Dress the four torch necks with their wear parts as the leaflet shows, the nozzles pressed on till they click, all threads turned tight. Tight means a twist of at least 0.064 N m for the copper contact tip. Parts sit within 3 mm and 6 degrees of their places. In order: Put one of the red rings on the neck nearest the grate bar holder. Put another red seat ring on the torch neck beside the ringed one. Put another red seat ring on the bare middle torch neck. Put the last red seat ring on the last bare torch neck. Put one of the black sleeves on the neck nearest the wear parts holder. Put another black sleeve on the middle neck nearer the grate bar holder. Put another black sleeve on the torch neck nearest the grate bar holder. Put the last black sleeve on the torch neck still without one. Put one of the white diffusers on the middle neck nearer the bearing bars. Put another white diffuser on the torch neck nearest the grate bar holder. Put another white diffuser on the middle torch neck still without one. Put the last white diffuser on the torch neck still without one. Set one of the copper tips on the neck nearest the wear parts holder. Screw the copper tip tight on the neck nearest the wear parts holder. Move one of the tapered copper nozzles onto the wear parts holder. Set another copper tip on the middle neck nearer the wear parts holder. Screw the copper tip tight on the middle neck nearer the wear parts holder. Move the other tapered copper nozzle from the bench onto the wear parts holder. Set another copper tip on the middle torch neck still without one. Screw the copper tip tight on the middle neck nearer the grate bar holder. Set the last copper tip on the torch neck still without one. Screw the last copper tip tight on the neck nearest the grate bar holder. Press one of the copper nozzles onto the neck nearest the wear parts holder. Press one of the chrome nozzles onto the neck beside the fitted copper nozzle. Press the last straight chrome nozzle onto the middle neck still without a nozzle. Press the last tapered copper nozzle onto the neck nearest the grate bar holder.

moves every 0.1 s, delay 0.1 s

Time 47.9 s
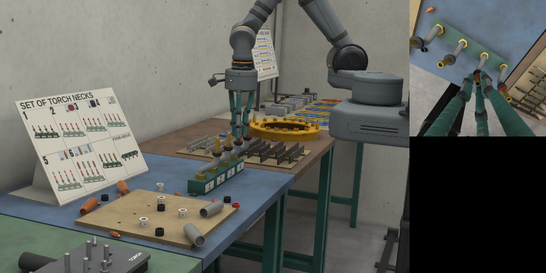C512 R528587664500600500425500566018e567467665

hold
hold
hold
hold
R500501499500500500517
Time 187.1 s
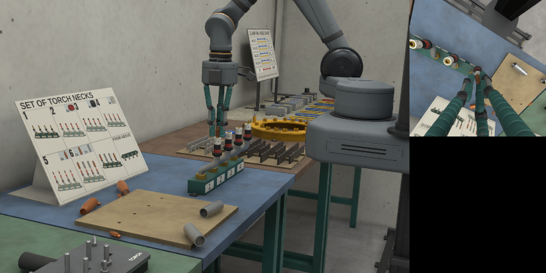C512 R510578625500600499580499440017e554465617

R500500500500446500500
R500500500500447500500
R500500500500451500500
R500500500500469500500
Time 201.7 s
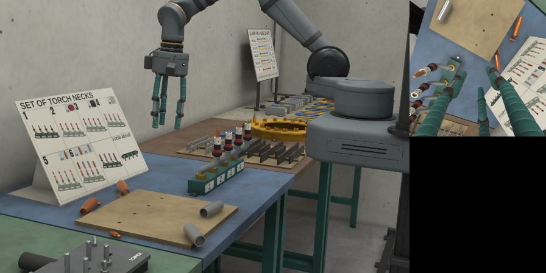C512 R471574623493600497436493423056e531475616

R464539498501482505500
R467541499501483505500
R469541498501483505500
R471541498502483506500
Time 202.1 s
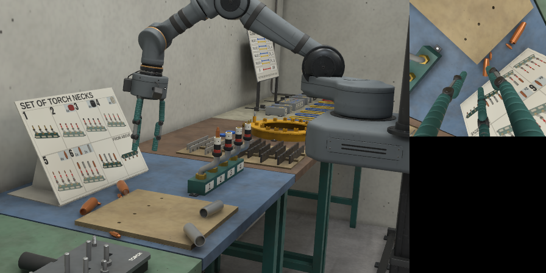C512 R455591622489599495459491409056e517488616

R476535499502485505500
R481528499501488504500
R487519500501493503500
R492512500501496502500
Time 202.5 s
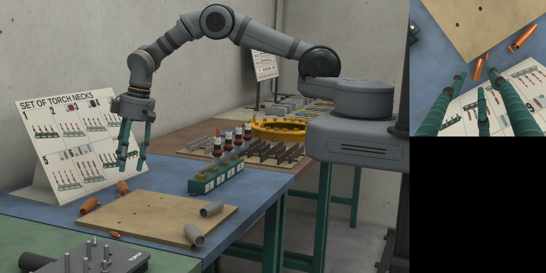C512 R446605622485599494480491402056e508501617

R496505500500498502500
hold
hold
hold
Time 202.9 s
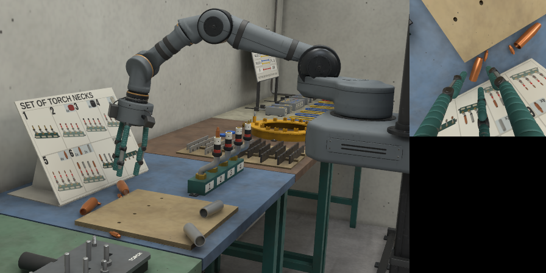C512 R444607622484598494482491402056e507504617

hold
R499504499
R498509499
R496516499
R496521498
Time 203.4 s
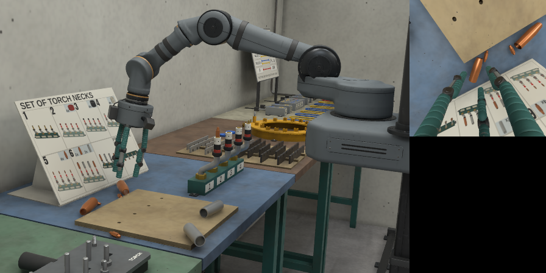C512 R444609622483598494482491402056e506506617

R496520498
R497516500501500500500
R498511500
R499507499
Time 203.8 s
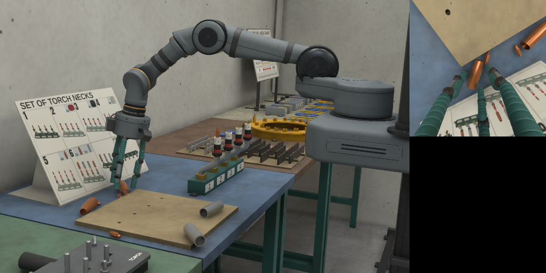C512 R442617621484599494482492402056e503512616

R500503500
hold
hold
R500500500500500500460
R500500500500500500460
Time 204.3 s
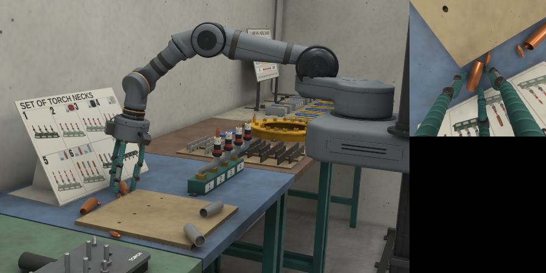C512 R442619621484599495482492402056e503513616

R500500500500500500460
R500500500500500500460
R500500500500500500460
R500500500500500500490
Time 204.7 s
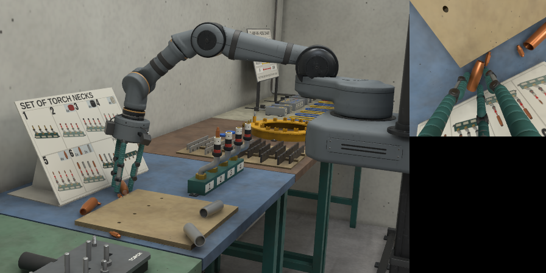C512 R442619621484599495482492402040e503513616

R500500500500500500490
R500500500500500500490
hold
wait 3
R501493500
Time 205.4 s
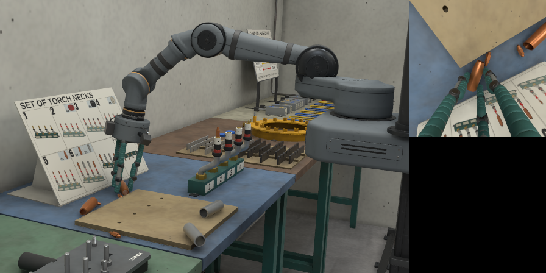C512 R442619621484599495482492402039e503513616

R504487499
R510485493e511485498
R516487485
R522492477
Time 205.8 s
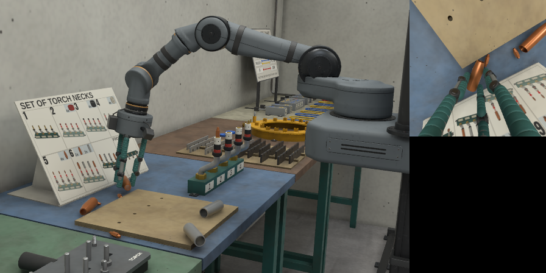C512 R445614619483598495482492402039e505509615

R527498470499500500500
R528500468
R527500470
R521502478
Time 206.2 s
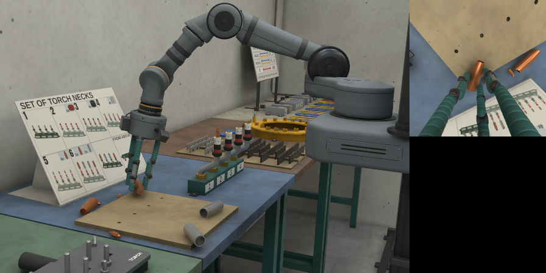C512 R456613606482598495482492402039e512501610

R513505485
R506507492
R502507497
hold
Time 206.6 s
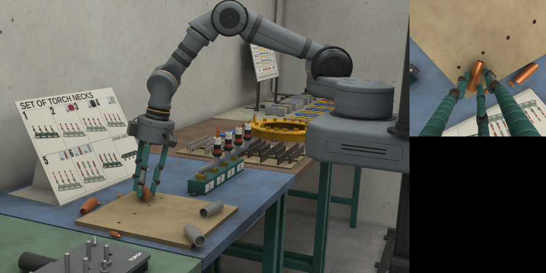C512 R461615600483598495482492402039e514499606

R500501501
hold
hold
hold
R500500500500500500521
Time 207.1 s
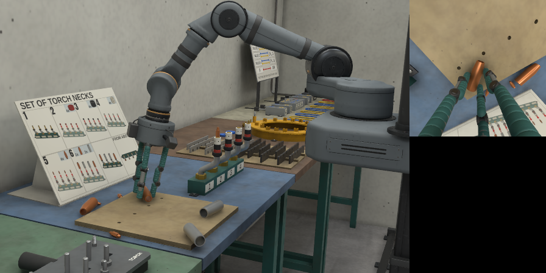C512 R461616600483598495482492402039e514500606

hold
hold
hold
hold
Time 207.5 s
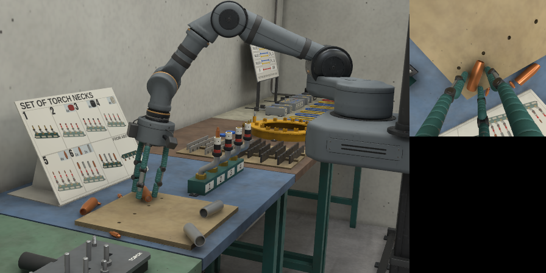C512 R461616600483598495482492402055e514500606

hold
hold
hold
R501495500
R502488500
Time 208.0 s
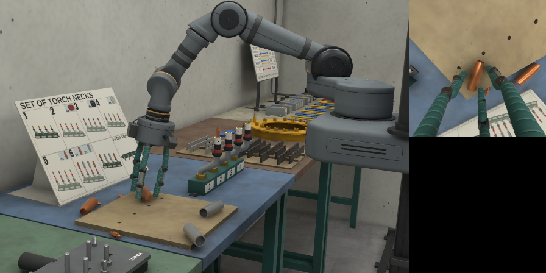C512 R461615600483598495482492402060e514500606

R503479501
R504473502
R503473501
R501476501
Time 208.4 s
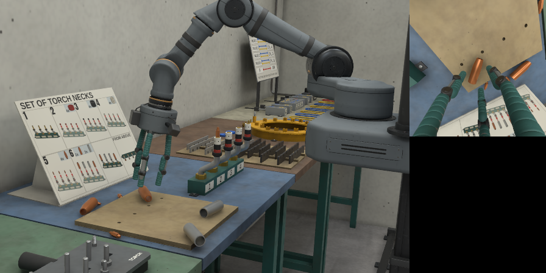C512 R462606601483598495482492402060e517493606

R500483500
R500490500
R500496500
hold
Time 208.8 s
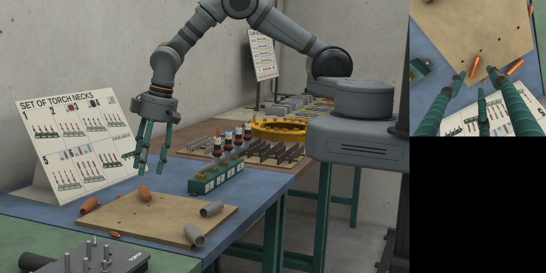C512 R463599601483598495482492402060e520488606

hold
B500495500
B500483500
B500467500
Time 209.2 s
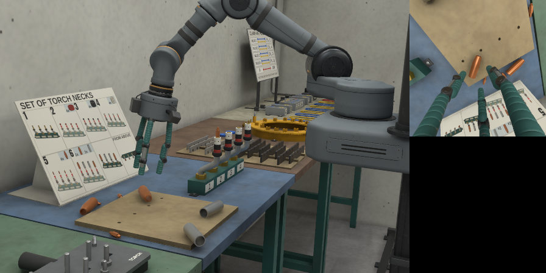C512 R463599602483598495482492402060e520488607

B500456500
B500452501
B500457501
B500470500
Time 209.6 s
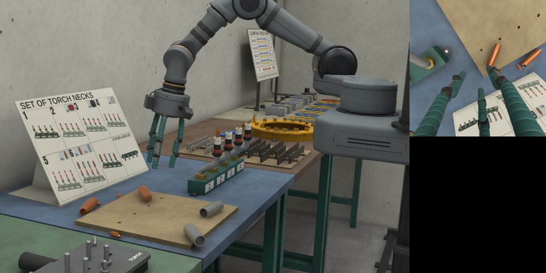C512 R471599620483598494482491402060e527488622

hold
hold
hold
hold
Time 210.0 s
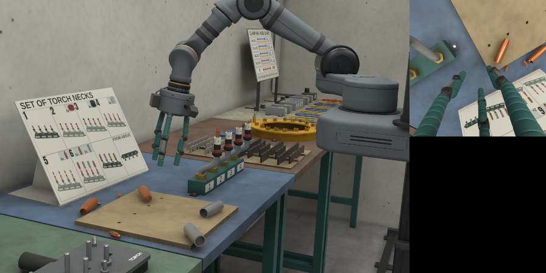C512 R473599624483598494482491402060e530488629

hold
hold
hold
hold
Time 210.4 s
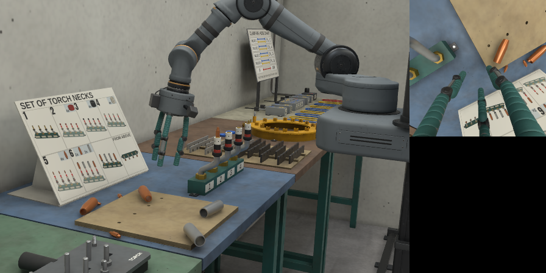C512 R473599624483598494482491402060e530488629

hold
hold
R493500497500501499500
R484501492501502498500
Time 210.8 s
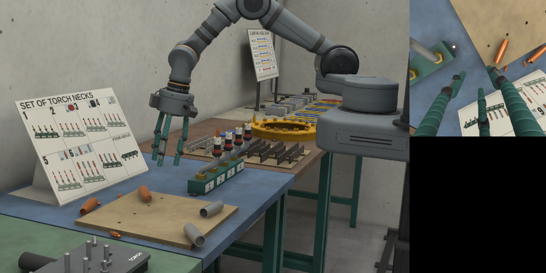C512 R473599624483598495482492402060e530488629

R472505485501504496500
R462509481502505495464
R457514479502506495500
R457518479502506495500
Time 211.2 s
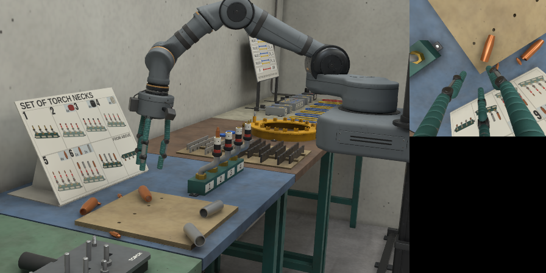C512 R459602617490599497476494403055e519495623

R464519483503505496500
R472518487503504498500
R482513492502503499500
R489508496501502500500
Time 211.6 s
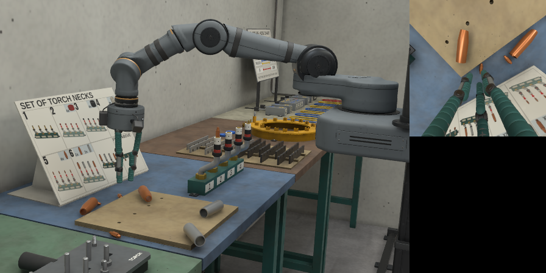C512 R445610610497600500469499405024e503511613

hold
hold
R499500500
R500500499500500500500
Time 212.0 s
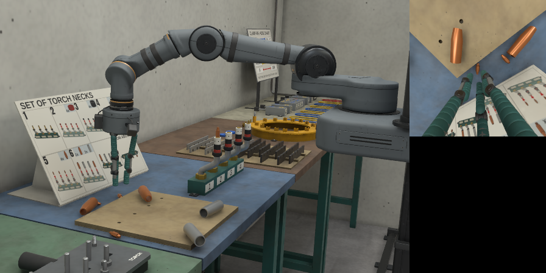C512 R443611610497600500467499405024e500515611

hold
hold
hold
R500506500
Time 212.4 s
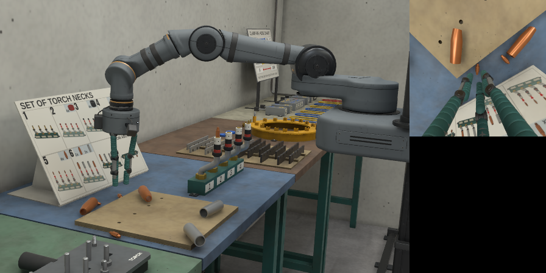C512 R443611610497600500467499405024e500515611

R499513499500499500500
R499518498
R499520499
R499516500
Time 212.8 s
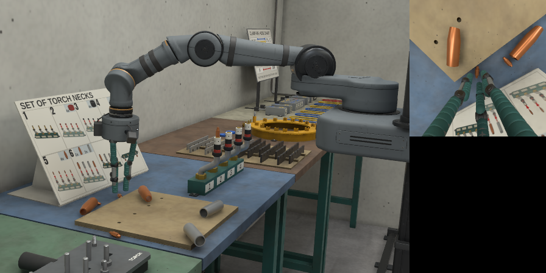C512 R443617609497600500468499405024e499519611

R499510500
hold
hold
R500501501500500500476
hold
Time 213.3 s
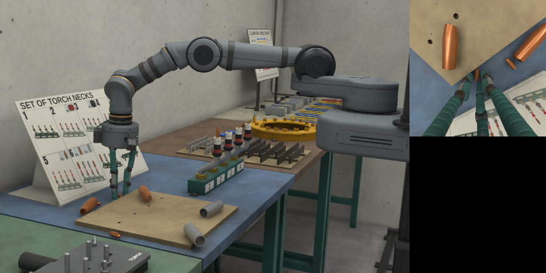C512 R443620609497600500468499405024e499523610

hold
hold
hold
hold
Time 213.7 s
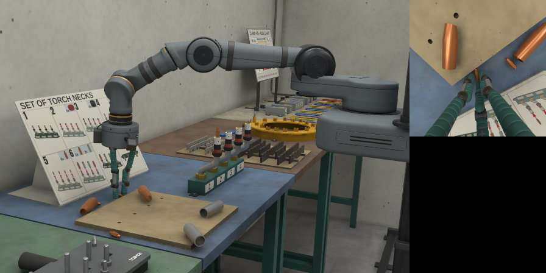C512 R443621609497600500468499405015e499523610

hold
hold
R500495500
R501488499
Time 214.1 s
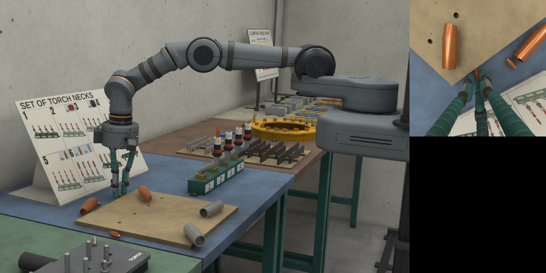C512 R443621609497600500468499405014e499523610

R503478499
R505472499
R507472500
R509477499
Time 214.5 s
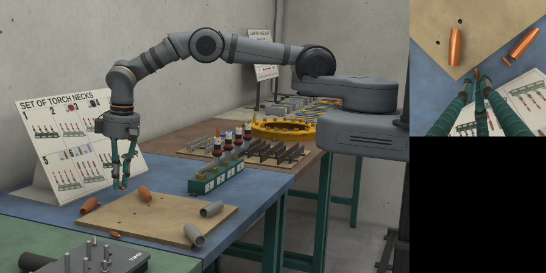C512 R443612609496600501468499405014e500515611

R507484499
R505491500
R502497500
R500499500
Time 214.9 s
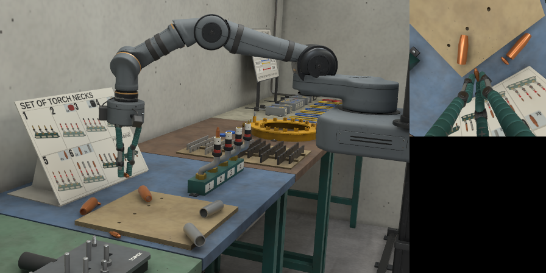C512 R446605609497600500468499405014e503508611

hold
hold
B501497500
B501487500
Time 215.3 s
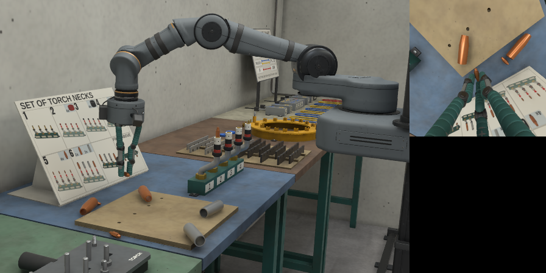C512 R446604609497600500468500405014e503508611

B500472500
B500459500
B500449499
B500443499
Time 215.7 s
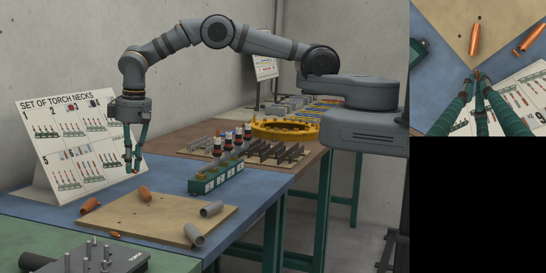C512 R452604621497600501468500405014e507508621

B500440500
B501442500
B501447500
B500457500
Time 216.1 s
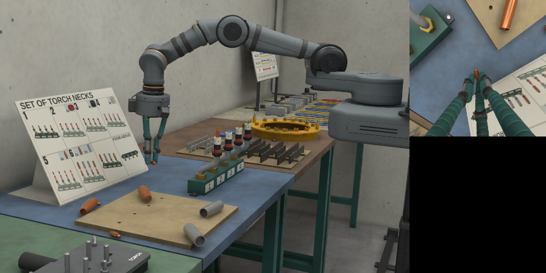C512 R462604645497600500468499405014e517508645

B500469500
B500483500
hold
hold
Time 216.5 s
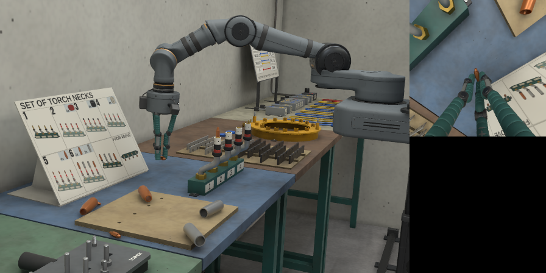C512 R467604656497600500468499405014e523508659

hold
hold
hold
hold
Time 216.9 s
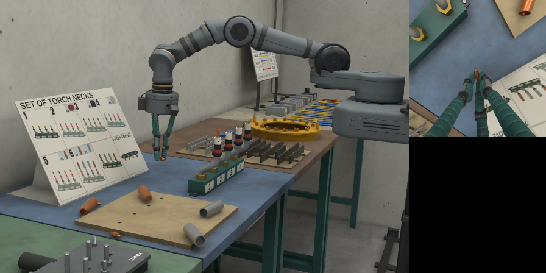C512 R467604655497600501468500405014e523508658

hold
hold
R501494500502500502500
R501487501505500504500
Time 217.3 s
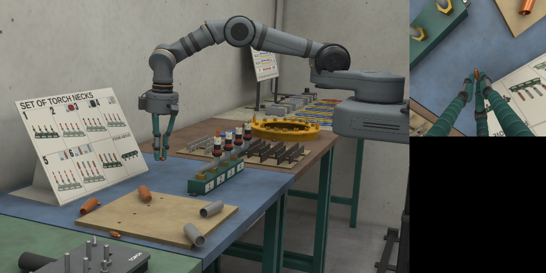C512 R467604655497600501468500405014e523508658

R503476500508500507500
R504467499511501509500
R506461499514501511500
R507460499515501512500
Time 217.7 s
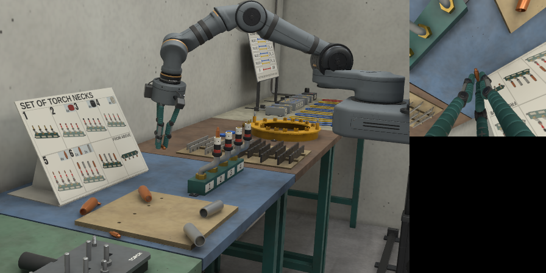C512 R468593656485598515467509406014e530497655

R511462498515501511500
R515464497515501511500
R519467495515501511500
R524470492515501511500
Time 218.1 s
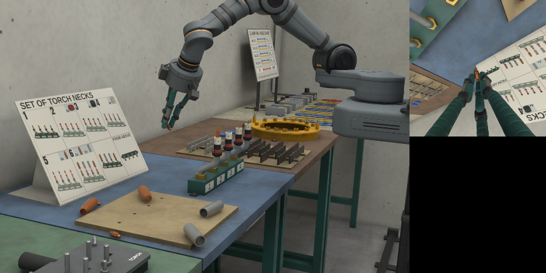C512 R473576654468588536463523410014e543484648

R528475491515502512500
R531480490515502512500
R534486488515502512500
R536491488515502512500
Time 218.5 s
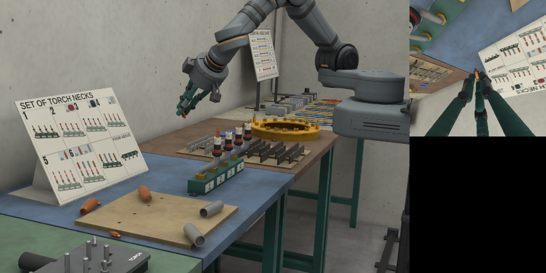C512 R486566650454571553457535417014e556478640

R536496487516501512500e519515467
R536499487516501512500e517520464
R537501487515502512500e514522460
R537501487514502512500
